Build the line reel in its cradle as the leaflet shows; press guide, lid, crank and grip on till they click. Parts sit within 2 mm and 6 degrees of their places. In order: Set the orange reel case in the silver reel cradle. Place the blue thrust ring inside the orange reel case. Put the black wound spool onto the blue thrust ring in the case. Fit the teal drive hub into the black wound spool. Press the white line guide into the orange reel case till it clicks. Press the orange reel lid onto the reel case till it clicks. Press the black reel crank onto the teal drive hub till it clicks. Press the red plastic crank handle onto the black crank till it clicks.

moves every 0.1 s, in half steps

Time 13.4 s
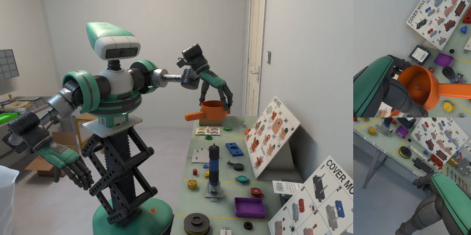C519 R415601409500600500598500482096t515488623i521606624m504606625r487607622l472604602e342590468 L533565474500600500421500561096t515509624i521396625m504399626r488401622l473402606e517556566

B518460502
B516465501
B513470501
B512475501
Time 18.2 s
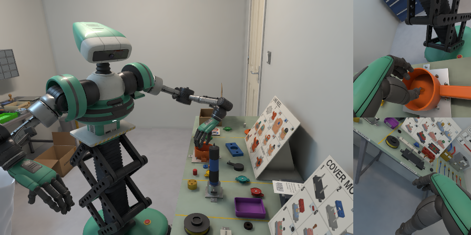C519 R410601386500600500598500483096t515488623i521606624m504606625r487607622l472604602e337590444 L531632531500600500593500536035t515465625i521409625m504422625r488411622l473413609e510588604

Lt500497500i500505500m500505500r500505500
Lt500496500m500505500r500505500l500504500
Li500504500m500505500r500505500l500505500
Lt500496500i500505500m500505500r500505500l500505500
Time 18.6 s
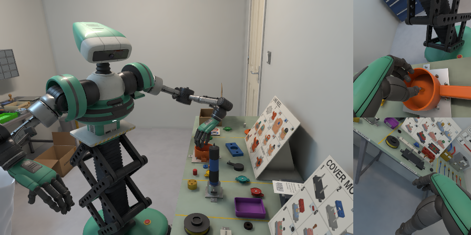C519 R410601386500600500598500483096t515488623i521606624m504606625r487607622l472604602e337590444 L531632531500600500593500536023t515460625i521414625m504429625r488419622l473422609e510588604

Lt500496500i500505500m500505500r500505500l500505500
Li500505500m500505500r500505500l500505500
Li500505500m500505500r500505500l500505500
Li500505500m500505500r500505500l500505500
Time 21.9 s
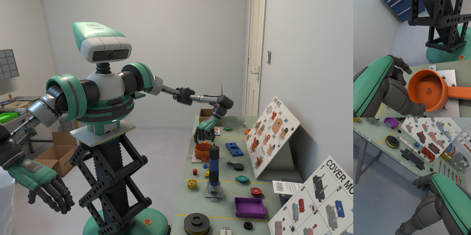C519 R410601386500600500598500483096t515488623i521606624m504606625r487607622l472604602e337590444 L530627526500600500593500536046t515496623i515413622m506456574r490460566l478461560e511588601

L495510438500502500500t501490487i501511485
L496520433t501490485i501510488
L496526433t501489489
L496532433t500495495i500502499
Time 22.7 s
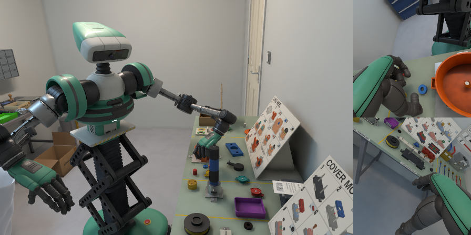C519 R410601386500600500598500483096t515488623i521606624m504606625r487607622l472604602e337590444 L529639503500600500594500535021t516478606i517429607m506456573r490460566l479461559e511594579

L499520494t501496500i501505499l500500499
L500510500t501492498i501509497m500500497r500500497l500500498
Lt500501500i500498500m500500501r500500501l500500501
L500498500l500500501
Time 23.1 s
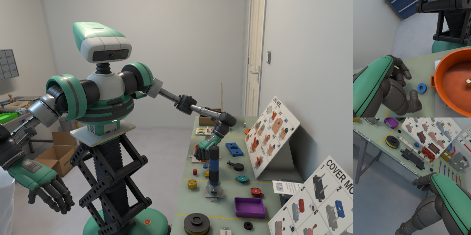C519 R410601386500600500598500483096t515488623i521606624m504606625r487607622l472604602e337590444 L529641503500600500594500535017t517475606i517432606m506456573r490460565l479461559e511594578

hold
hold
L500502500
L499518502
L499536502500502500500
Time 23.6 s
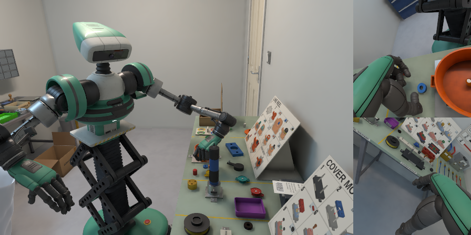C519 R410601386500600500598500483096t515488623i521606624m504606625r487607622l472604602e337590444 L529641503500600500594500535022t517479606i517428607m506456574r490460566l478461559e511595578

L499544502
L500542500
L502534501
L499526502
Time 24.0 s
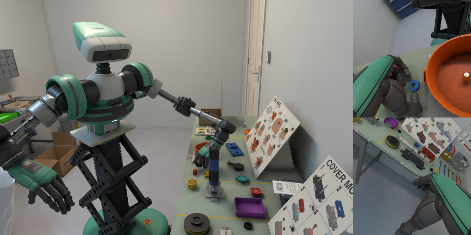C519 R411601386500600500598500483096t515488623i521606624m504606625r487607622l472604602e337590444 L529649503500600500594500534022t517479606i517428607m506456574r490460566l478461559e509597577

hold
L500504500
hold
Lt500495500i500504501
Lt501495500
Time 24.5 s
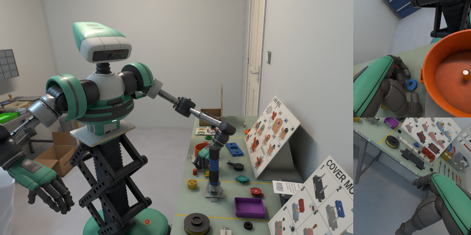C519 R410601386500600500598500483096t515488623i521606624m504606625r487607622l472604602e337590444 L529652503500600500594500534022t517478606i517428607m506456574r490460566l478461559e509597577

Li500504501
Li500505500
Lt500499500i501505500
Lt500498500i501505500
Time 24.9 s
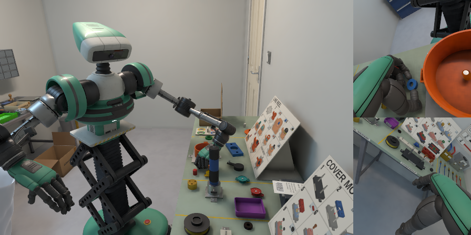C519 R410601386500600500598500483096t515488623i521606624m504606625r487607622l472604602e337590444 L529652503500600500594500534013t517473606i517435607m506456574r490460566l478461559e509597577

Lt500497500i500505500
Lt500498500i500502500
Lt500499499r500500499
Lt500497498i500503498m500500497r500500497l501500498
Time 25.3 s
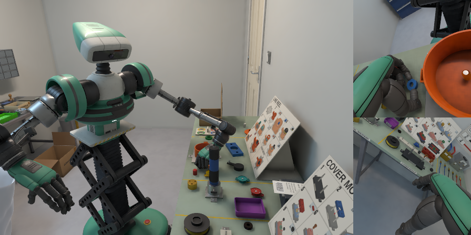C519 R410601386500600500598500483096t515488623i521606624m504606625r487607622l472604602e337590444 L529652503500600500594500534011t517472607i518437608m506456574r490460566l478461559e509597577

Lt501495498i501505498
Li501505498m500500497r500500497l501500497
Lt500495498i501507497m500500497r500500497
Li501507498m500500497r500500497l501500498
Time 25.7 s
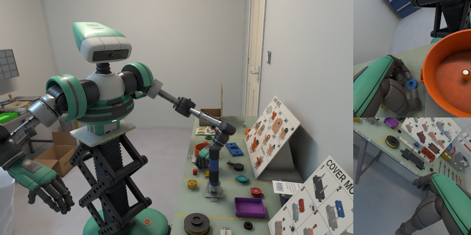C519 R410601386500600500598500483096t515488623i521606624m504606625r487607622l472604602e337590444 L529652503500600500594500534009t518471606i518437607m506456570r490460562l479461556e509597577

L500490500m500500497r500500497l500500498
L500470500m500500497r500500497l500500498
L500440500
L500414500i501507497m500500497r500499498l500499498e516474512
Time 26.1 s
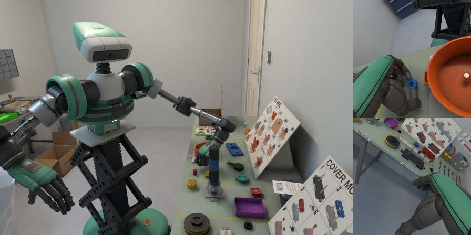C519 R411601386500600500598500483096t515488623i521606624m504606625r487607622l472604602e337590444 L529646503500600500594500534009t518471606i518437608m506456566r490460559l479460554e510596578

L502410521e518472530
L507428556e512476555
L511458589m500499498r500499499l500499498
L512480607
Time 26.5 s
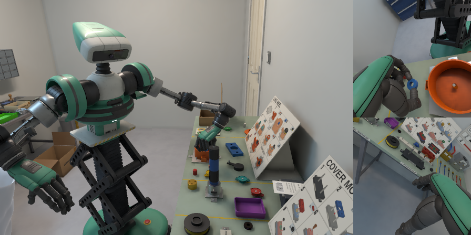C519 R410601386500600500598500483096t515488623i521606624m504606625r487607622l472604602e337589444 L530632510501600500594499534009t518471606i518437608m506456564r490459558l479459552e512591588

L512496614
L513500617r499499499
L514500615
L514500615
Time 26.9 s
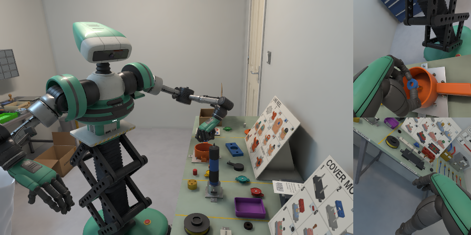C519 R410601386500600500598500483096t515488623i521606624m504606625r487607622l472604602e337590444 L533631535501600500594500534010t518471606i518437608m506455563r490458556l478459551e509587607

L512510604
L509528587
L507540559
L504546530
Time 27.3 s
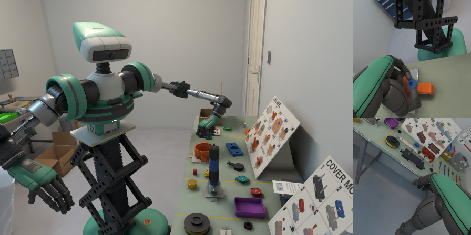C519 R410601386500600500598500483096t515488623i521606624m504606625r487607622l472604602e337590444 L534635552500600500594500534010t518471606i518437608m506455563r490458556l478459551e505582619

L500536507
L498518499
hold
L500500500
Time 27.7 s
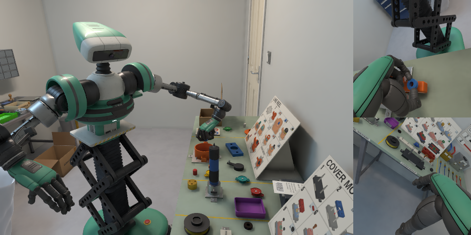C519 R410601386500600500598500483096t515488623i521606624m504606625r487607622l472604602e337590444 L535640554500600500594500534010t518471606i518437608m506455563r490458556l478459551e504583619

hold
L500502500
L500508500
L499516502
L499518502
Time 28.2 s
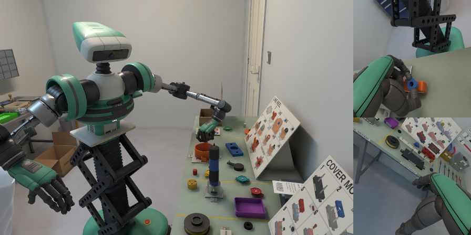C519 R410601386500600500598500483096t515488623i521606624m504606625r487607622l472604602e337589444 L535642554500600500594500534010t518471606i518437608m506455563r490458556l478459551e504584619

L500514503t499497498i501506497r500499500
L502508501t500499499i501502499
L500502500t500501500i500499500r500501500
Lt500502500i500499500r500501500
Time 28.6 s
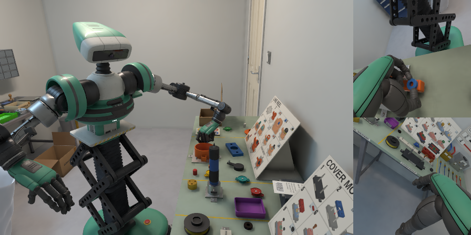C519 R410601386500600500598500483096t515488623i521606624m504606625r487607622l472604602e337589444 L535644554500600500594500534010t518471606i518436608m506455563r490458556l478459551e504584619

Lt500502500i499498500
Lt500503500i500497500
Lt499506500i499493500m500500502r500500501l500501501
Lt499505500i499492500m500501506r500502503l501503503
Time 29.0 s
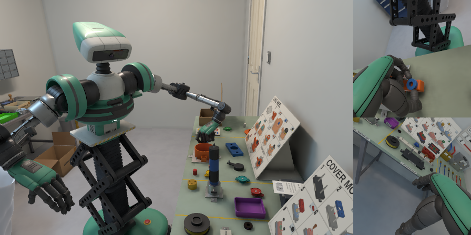C519 R410601386500600500598500483096t515488623i521606624m504606625r487607622l472604602e337589444 L535644554500600500594500534017t517475606i517432607m506455563r490458557l478459551e504584619

Lt500502500r500501506l501502505
Li500499500m500500506r500501504
L500496500i500501500m500500506r500500503
L500484500i500502500r500500502l500499503
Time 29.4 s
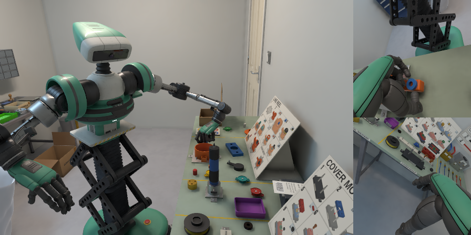C519 R410601386500600500598500483096t515488623i521606624m504606625r487607622l472604602e337589444 L535644554500600500594500534021t517477606i517428607m506456571r490460562l479461556e504584619

L500468500t499500500r500500502
L500458500m500500501r500500502l500500503e504478508
L500460500r500500502
L500474500r500500502
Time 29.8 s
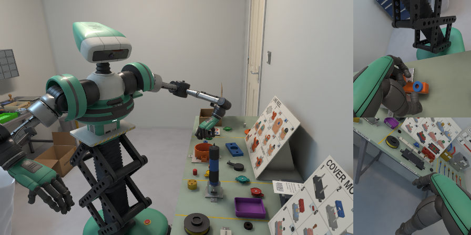C519 R410601386500600500598500483096t515488623i521606624m504606625r487607622l472604602e337589444 L535637554500600500594500534020t516477606i517429607m506456574r490460565l478461559e505581620

hold
L500498500
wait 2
Lt501500501i500499502
Lt501505509i498492511
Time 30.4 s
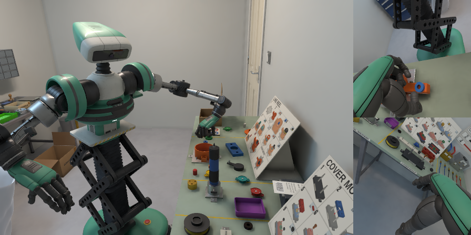C519 R410601386500600500598500483096t515488623i521606624m504606625r487607622l472604602e337589444 L535636554500600500594500534020t517477607i517429608m506456574r490460566l478461559e505581620

Lt503518516i498479516
Lt499528515i499473513
Lt500527507i501480505
Lt498516500i501488499
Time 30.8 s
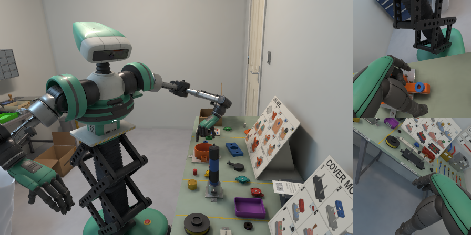C519 R410601386500600500598500483096t515488623i521606624m504606625r487607622l472604602e337589444 L535636554500600500594500534063t517505625i515399625m506456574r490460566l478461559e505581620

Lt498507498
hold
hold
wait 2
Lt500492502i500502501
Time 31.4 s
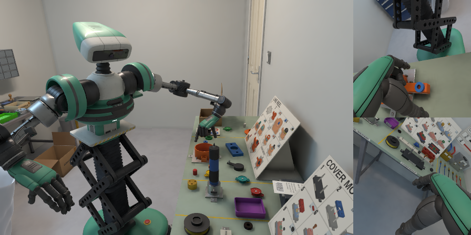C519 R410601386500600500598500483096t515488623i521606624m504606625r487607622l472604602e337589444 L535636554500600500594500534072t515512623i515394624m506456574r490460566l478461559e505581620

Lt500486502i500507502
Lt500483501i500511501
Lt500488500i500512501
Lt500489500i500511500
